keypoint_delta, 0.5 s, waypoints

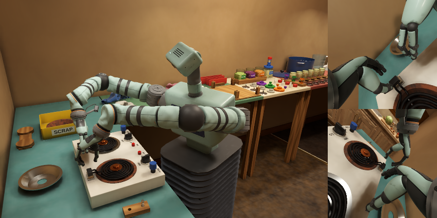R -328 534 907, 0 100 0, 30 0 -96, 80, tips 13 -7 104, 20 86 106, 6 86 105. L -276 527 784, 0 100 0, 89 0 45, 33, tips 12 -16 105, 20 -62 105, 6 -62 105. Base. Camera 663, 0 37 93, 100 -1 0

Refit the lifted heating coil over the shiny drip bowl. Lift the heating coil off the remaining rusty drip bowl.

R501548496500500501499500501t500500500i500500500m500500500 L500542499489500496512501508t500494500i500507500m500508500 B500500500
